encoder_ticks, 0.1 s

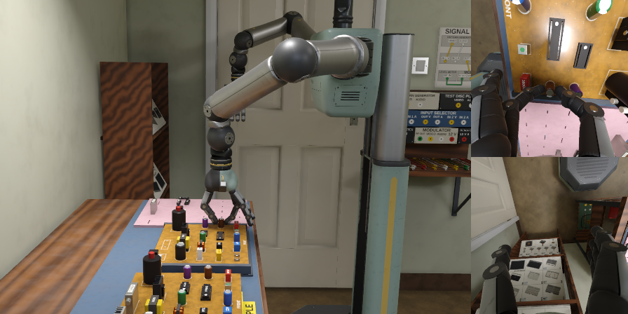R joints -17 119 14 128 -68 18 49, 390 -395 1023, 0 0 -100, 0 100 0, 126, tips 0 -75 145, 23 74 147, 0 74 147, -23 74 147. L joints 90 59 -118 109 -64 -8 -41, 438 335 810, -2 0 -100, 100 1 -2, 15, tips 0 18 144, 23 -81 144, 0 -15 146, -23 -88 141. Torso joints 746. Base. Camera 410 1599 1237, -1 -98 -19, -100 0 1
1850,3401,2211,3500,1269,2256,2608,126,0,-75,145,23,74,147,0,74,147,-23,74,147,3076,2725,709,3294,1315,1956,1577,15,0,18,144,23,-81,144,0,-15,146,-23,-88,141,746,0,0,2048

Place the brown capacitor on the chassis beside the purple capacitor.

1850,3400,2211,3500,1269,2256,2608,126,0,-75,145,23,74,147,0,74,147,-23,74,147,3088,2729,716,3305,1299,1962,1586,21,0,22,144,23,-80,144,0,-18,146,-23,-87,142,746,0,0,2048
